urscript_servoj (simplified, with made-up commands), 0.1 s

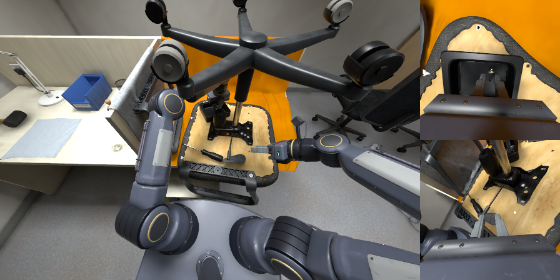R joints -59 -13 -57 131 24 38 -51, 351 -123 193, 32 70 -64, 59 -68 -44, 23. L joints -10 65 21 42 -45 81 -121, 659 65 94, 10 7 -99, 49 -87 -1, 20. Torso joints 395. Base. Head 9 54. Camera 44 10 649, 57 9 -81, 15 -99 0
right: servoj([-1.0234, -0.2300, -1.0015, 2.2889, 0.4231, 0.6661, -0.8910])
right: rq_move(202)
left: servoj([-0.1815, 1.1372, 0.3727, 0.7396, -0.7773, 1.4098, -2.1156])
left: rq_move(208)
set_torso([0.395])
set_base([0.000, 0.000, 0.0000])
set_head([0.1510, 0.9505])

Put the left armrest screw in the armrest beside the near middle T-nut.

left: servoj([-0.1808, 1.1298, 0.3708, 0.7551, -0.7808, 1.3983, -2.1083])
left: rq_move(254)
set_head([0.1495, 0.9506])
